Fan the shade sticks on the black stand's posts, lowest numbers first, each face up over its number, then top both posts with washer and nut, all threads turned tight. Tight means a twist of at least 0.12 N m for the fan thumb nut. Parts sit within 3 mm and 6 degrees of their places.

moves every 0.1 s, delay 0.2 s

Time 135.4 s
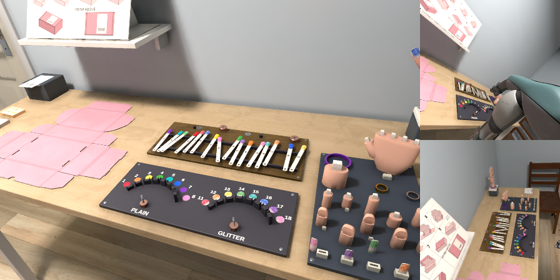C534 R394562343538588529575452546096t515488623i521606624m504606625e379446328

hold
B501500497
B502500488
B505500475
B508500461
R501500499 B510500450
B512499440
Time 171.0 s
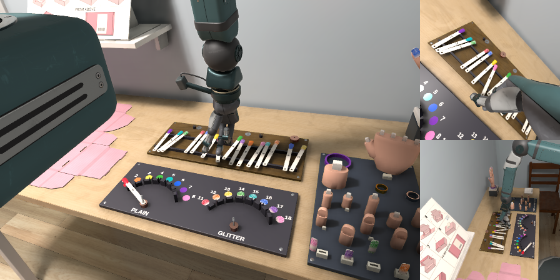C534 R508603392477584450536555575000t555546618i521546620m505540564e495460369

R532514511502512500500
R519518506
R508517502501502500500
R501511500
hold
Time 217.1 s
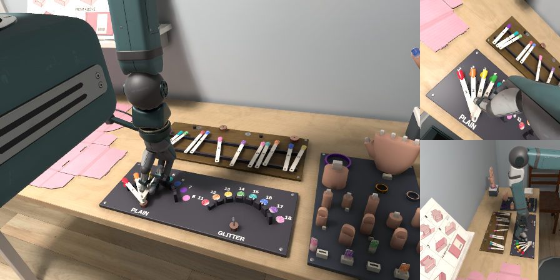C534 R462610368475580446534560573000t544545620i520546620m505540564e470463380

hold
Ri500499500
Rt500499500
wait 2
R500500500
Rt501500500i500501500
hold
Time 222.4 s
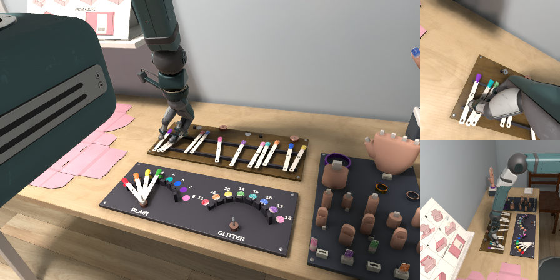C534 R468611418461585465555552565000t548533621i520546620m505540564e469470381

R502503500
R504502498
R505501498
R506500498
R505500498
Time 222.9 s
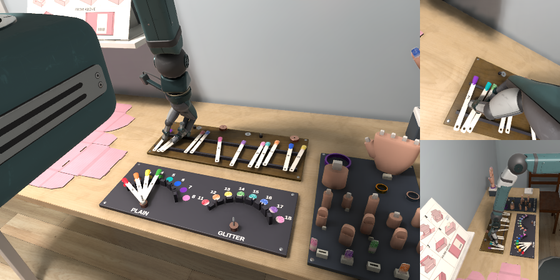C534 R470612418462586467555550567000t548533621i520545619m505540564e470471381

R505500498
R503498498
R502496499
R500496500i500499500
R500498500
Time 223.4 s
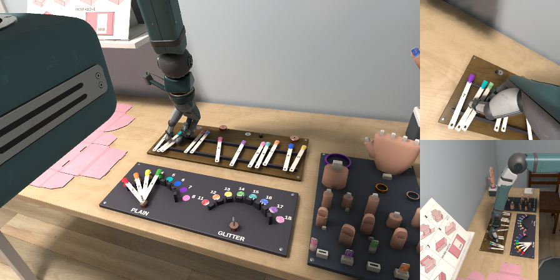C534 R472611418462587467556550567000t548533621i520546620m505540564e471470381

hold
hold
R495499499497500501500
R490499498495500501500
R488499498495500501500
R490500498496500501500
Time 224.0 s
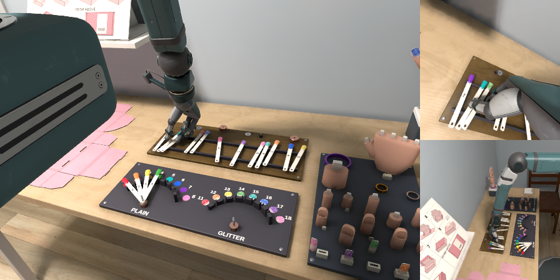C534 R471611417462585465555552565000t548533621i520545620m505540564e470470381

R494500498497500501500
hold
hold
R500500500
Rt499512498
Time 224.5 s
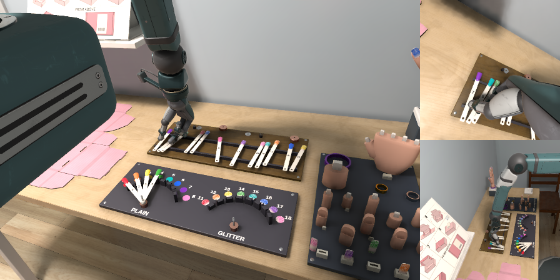C534 R467610416461583460554556563000t548534621i520545620m505540564e468470381

Rt498514497
Ri500501500
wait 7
Rt502486503
hold
hold
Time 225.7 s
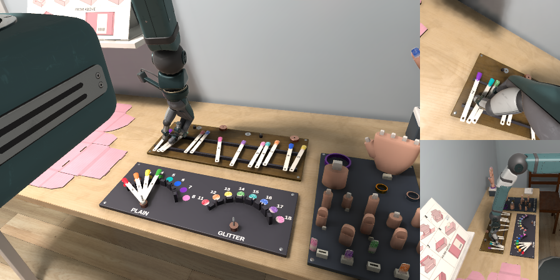C534 R467610416461583460554556563000t547545619i520546620m505540564e468470381

hold
hold
hold
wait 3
R503500505504501499500
R506501508508501498500
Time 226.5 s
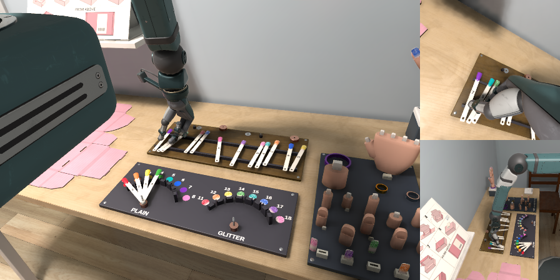C534 R467610416461583460554556563000t548533621i520546620m505540564e468470381

R505503506
R502505502
R502504500501500500500
R504502499
R505501497500500500500i500500501
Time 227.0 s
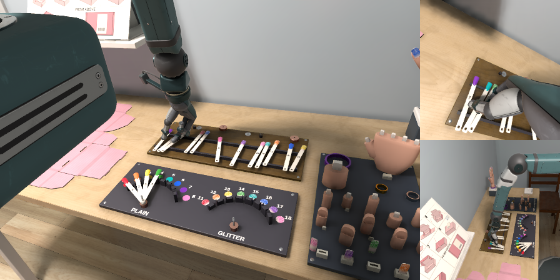C534 R469612419462586467556550566000t548533621i520544619m505540564e469471381

R505500497
R505500498
R505500499i500501500
R504498499
R502495499
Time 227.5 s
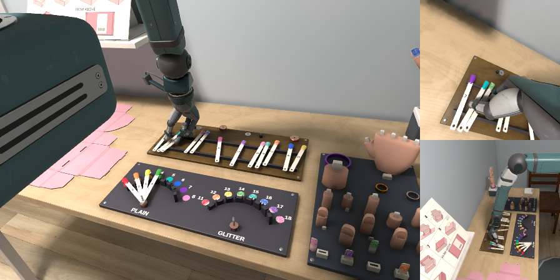C534 R472612418462586467556550566000t548533621i520544620m505540564e471471381

hold
hold
hold
R494499499498500501500
R489499498495500501500
R488499497495500501500
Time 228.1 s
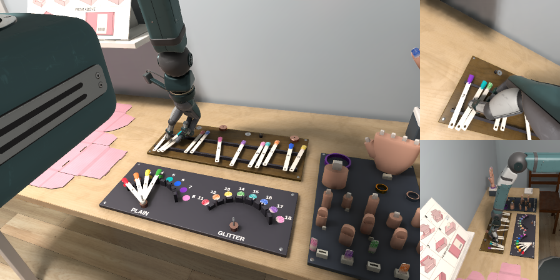C534 R471611417461586466556551566000t548533621i520545619m505540564e471470381

R491499498496500501500
R494499499497500501500
hold
hold
hold
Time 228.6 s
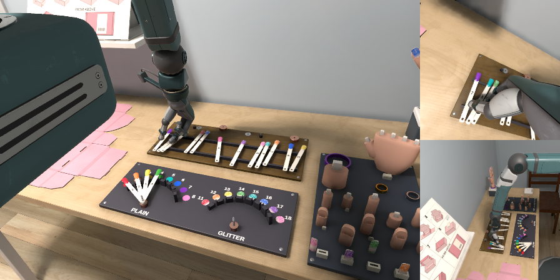C534 R467610416460583461555556562000t548533621i520545619m505540564e468470381

Rt498514497
hold
hold
hold
hold
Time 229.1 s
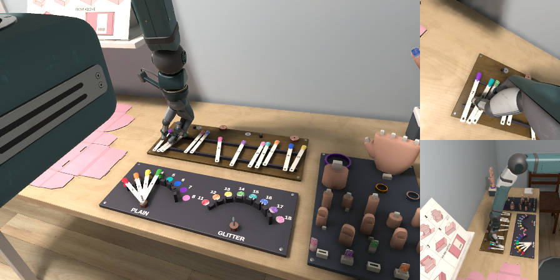C534 R467610416460583461555556562000t546547619i520545619m505540564e468470381

hold
hold
hold
hold
Rt502486503
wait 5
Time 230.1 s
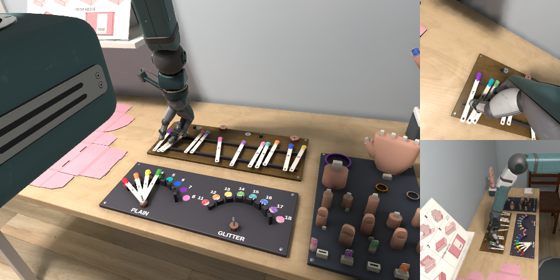C534 R467610416460583461555556562000t548533621i520545619m505540564e468470381

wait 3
R503501504504500499500
R506502508508499498500
R505504506
R502505502
R502504500501500500500
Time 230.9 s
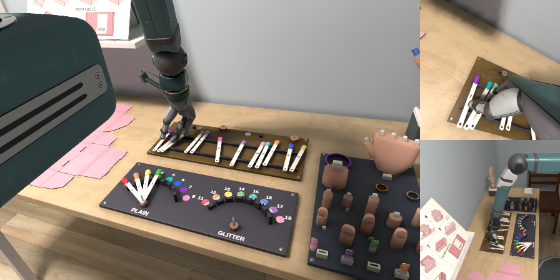C534 R469611419462586466555551566000t548533621i520545619m505540564e469470381

R504502498
R505501497i500503502
R506500497500500500500i500503502
R506500498
R505500498
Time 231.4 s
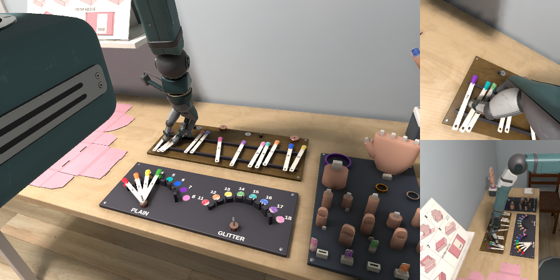C534 R471612418462586467555550567000t548533621i520545620m505540564e470471381

R503498499
R501495500
Ri500499500
hold
hold
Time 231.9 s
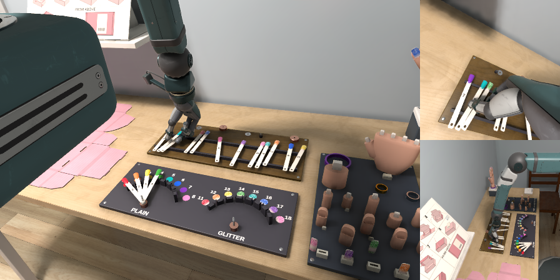C534 R472611418462586467556550567000t548533621i520546620m505540564e471470381

R495499499497500501500i500500499
R490498497495500501500
R488498497495500501500
R490499498496501501500
hold
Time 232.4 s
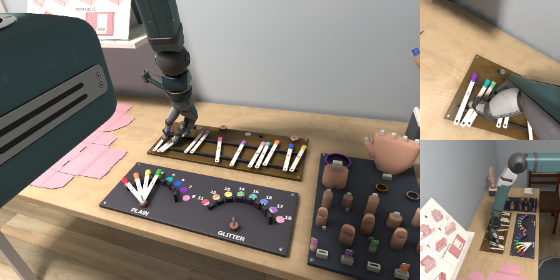C534 R469610417461584463555554564000t548533621i520545619m505540564e469470381

R498500499499500500500
hold
hold
Rt499512498
Rt498514497
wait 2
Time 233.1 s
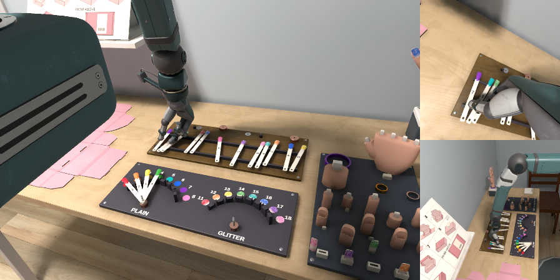C534 R467610416460583461555556563000t548539621i520545619m505540564e468470381

hold
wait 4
Rt502486503
hold
hold
hold
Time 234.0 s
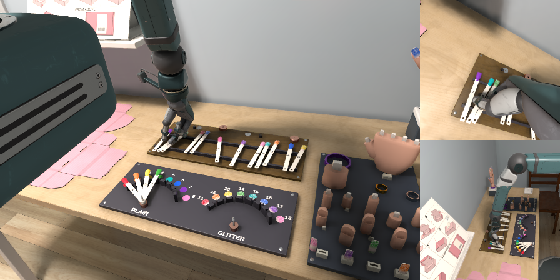C534 R467610416460583461555555563000t548536621i520545619m505540564e468470381

hold
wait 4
R502500507502500500500
R504501513504500499500
R505501515505499499500
R505501513505499499500
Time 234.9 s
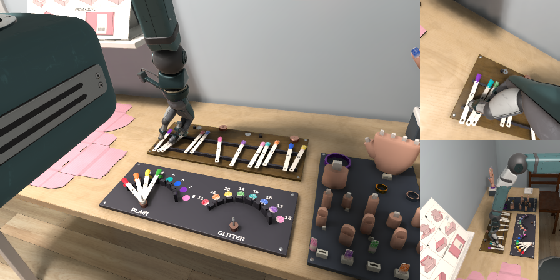C534 R468610419461584463555554564000t548533621i520545619m505540564e468471381

R503503507
R501505502
hold
hold
Ri500501501
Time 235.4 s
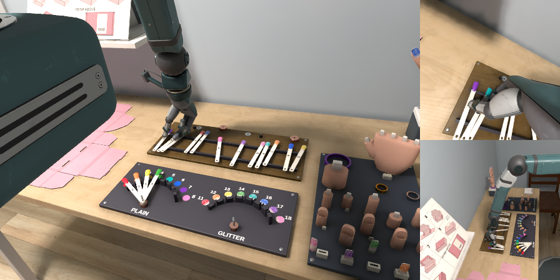C534 R469612422462586467555550567000t548533621i520544619m505540564e469473382

hold
R500501500
R502501499
R504501498
R505500498
R505500498i500501501
R505500498
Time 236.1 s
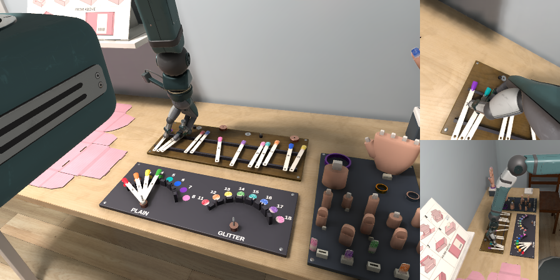C534 R471612422462586467555550567000t548533621i520543619m505540564e470473381

R505500498
R504498498500500500500i500501500
R501496498
R495496495498500501500
R489497490495500501500
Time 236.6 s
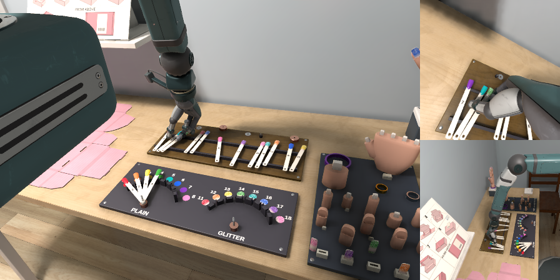C534 R473611421462586467555550567000t548533621i520544619m505540564e471471381

R487499489494501501500
R489499491495501501500
R493499494
hold
hold
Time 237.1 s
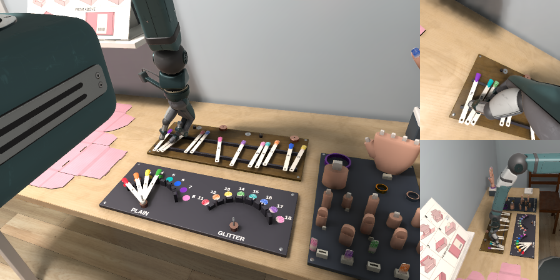C534 R467610416460583461555556562000t548533621i520544619m505540564e468470381

hold
R501500505506500499500
R501500509512500498500
R502499511515501497500
R502500510515501497500
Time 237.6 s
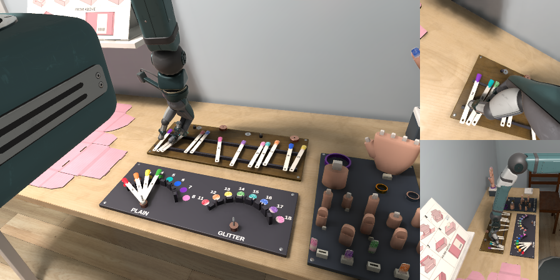C534 R467610418462586467556550566000t548533621i520544619m505540564e468469381

R502500510515501497500
R501501509514501498500
R501503506
R500506502503500499500
hold
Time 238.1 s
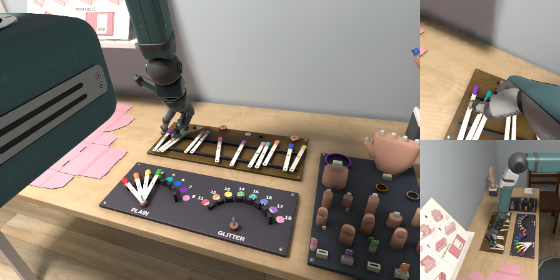C534 R468611424465593489558531575000t548533621i520544619m505540564e468469381

hold
R500501499
hold
hold
R502500499
R503500499
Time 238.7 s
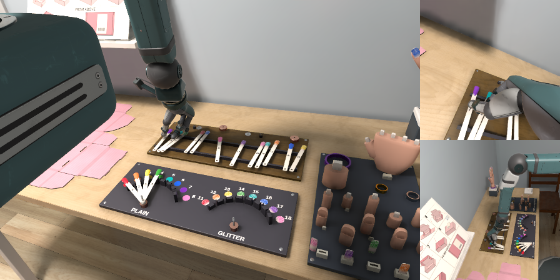C534 R468612424465593489558531575000t548533621i520543618m505540564e468470381

R504500498
R504500498
R505500498
R505500499
R504500499500500500500
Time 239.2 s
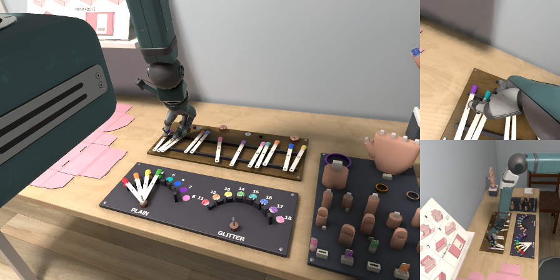C534 R470612423466593489559530575000t548533621i520544619m505540564e469470381

hold
hold
hold
R501500498
R502501496500501500500
R503500495
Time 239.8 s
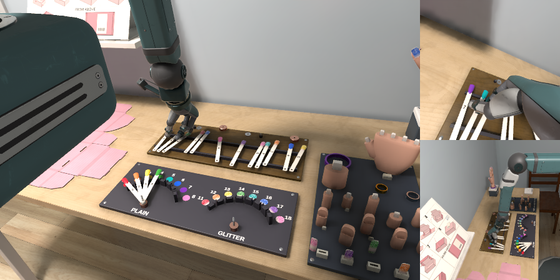C534 R471612423466593489559530575000t548533621i520544619m505540564e470470381

R503500495500501500500
R502498497
R500495498499500500500
R497495498494499501500
R493498496489499503500
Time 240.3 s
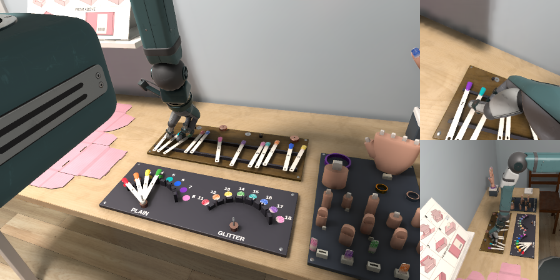C534 R472611421466593489560531574000t548533621i520544619m505540564e471469381

R492500495486499503500
R492500495485499503500
R492500495485498503500
R492499495486498503500
R495499497491499502500
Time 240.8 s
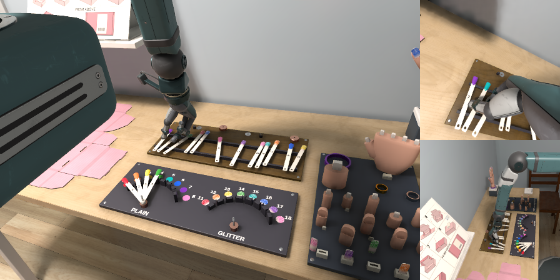C534 R468611417461585465555552565000t548533621i520544619m505540564e469469381

hold
hold
Rt499512498i500501501
Rt498514497
hold
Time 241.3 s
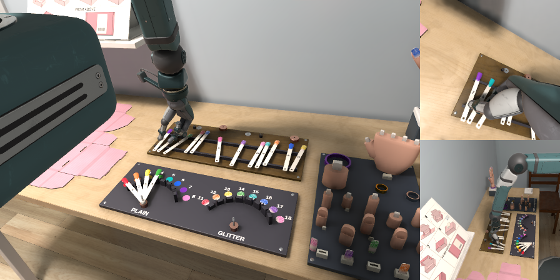C534 R467610416460583461555556562000t548535621i520544619m505540564e468470381

hold
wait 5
R501501499
R501503499
R501506499
R501508500
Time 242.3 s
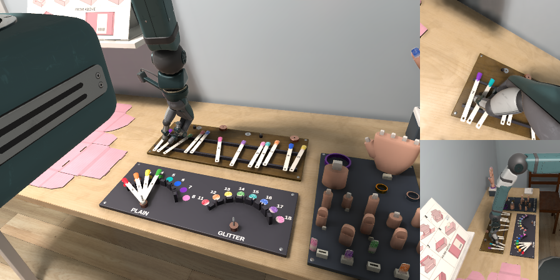C534 R467611416460583461555556562000t546547618i520545620m505540564e468470381

R501506499
R501503499
R500502499
R500503501
hold
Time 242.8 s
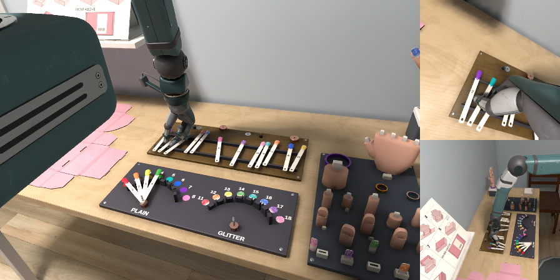C534 R468613416460583461555556562000t546547618i520545620m505540564e469473382

R500501500
hold
hold
Rt497500501
hold
Rt497500501
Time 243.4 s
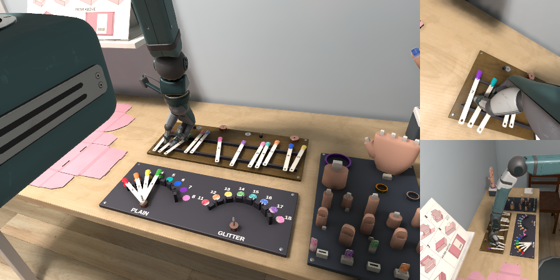C534 R468614416460583461555556563000t546547619i520545620m505540564e469473382

Rt497499501i500501500
hold
Rt497499500
hold
hold
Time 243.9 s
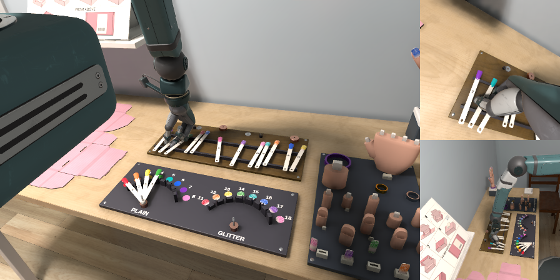C534 R468614416460583461555556563000t543546620i520546620m505540564e468473382

Rt499500500
hold
hold
R500498500
R500496500
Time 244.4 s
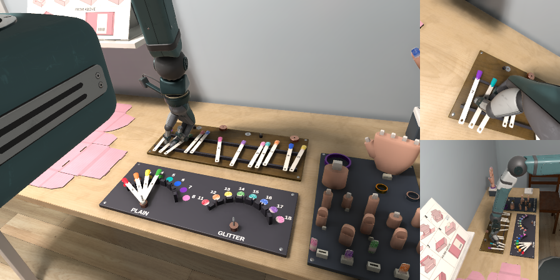C534 R468614416460583461555556563000t543546619i520546620m505540564e468473382

R500495500t498502500
R500494500
R500493500
R500493500t498502500
R500496500
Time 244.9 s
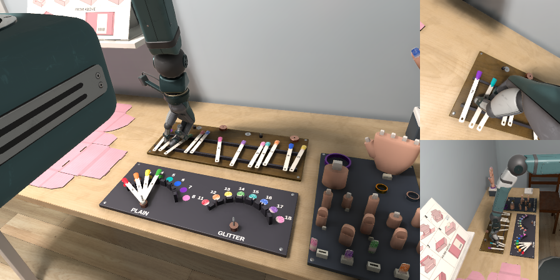C534 R468611416460583461555556562000t543547619i520546620m505540564e468471381

hold
hold
R500490499
R499480494
R499479481501499500500
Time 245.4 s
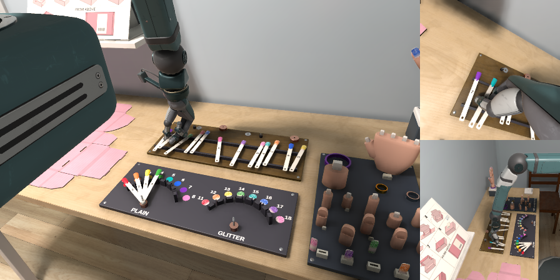C534 R468610416460583461555556562000t543548619i520547620m505540564e468469381

R499486465
R499492456501498500500
R498497452
R498500451501499500500
R498500451
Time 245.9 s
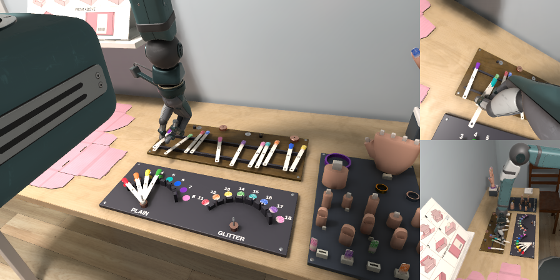C534 R467602401462584461554554565000t543548619i520547620m505540564e470457378

R499500453501499500500
R499500455
R499502460500500500500
R499504468
R499508479500500500500
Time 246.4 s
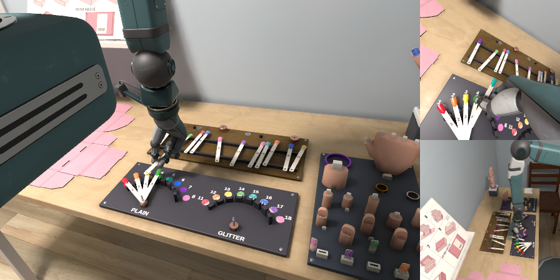C534 R466602377463585462554553566000t543548619i520547620m505540564e474455376

R500510489
R500508496
hold
hold
hold
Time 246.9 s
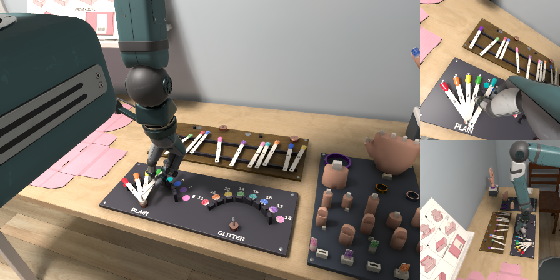C534 R466606369463585462554553566000t543548619i520547620m505540564e475459377

R498500500
R495501499500499500500
R496502499500498500500
R498503500
R500504500
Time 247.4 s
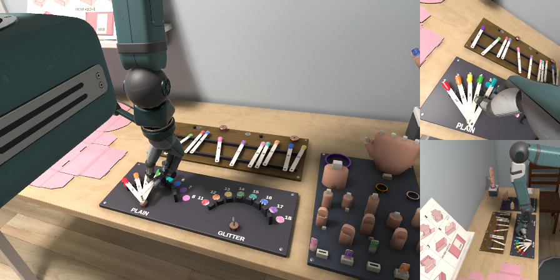C534 R464607369464585462553552567000t543548619i520547620m505540564e474459378

R500504499
R500503500
R500502501
R500502501
R500502500
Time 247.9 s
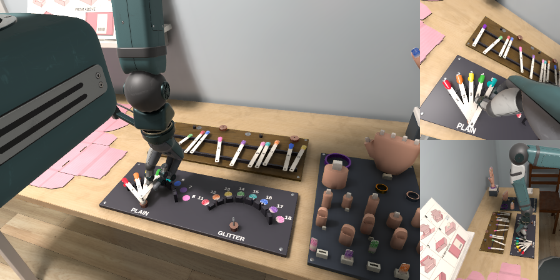C534 R464608369464585462553553567000t543548619i520547620m505540564e474461378

hold
hold
hold
R501501499501502500500
R501502499
R501502499500502500500
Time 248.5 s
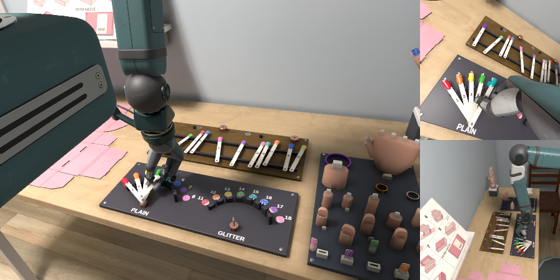C534 R464609369463585463553552567000t543548619i520547620m505540564e474462378

R501501500
R501500500
hold
hold
Rt502495501
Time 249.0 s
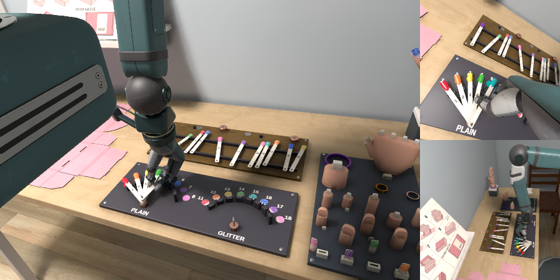C534 R465609369463585463554552566000t543548619i520547620m505540564e475462378

hold
hold
Rt501497501
Rt502499500
Rt502500500
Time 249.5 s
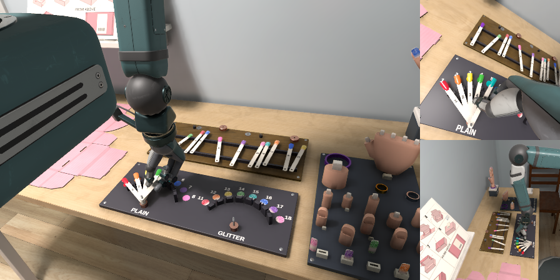C534 R465609369463585463554552566000t545543620i520546620m505540564e475462378

Rt500502500
Rt500502500
hold
hold
R501500500500501500500t504501498
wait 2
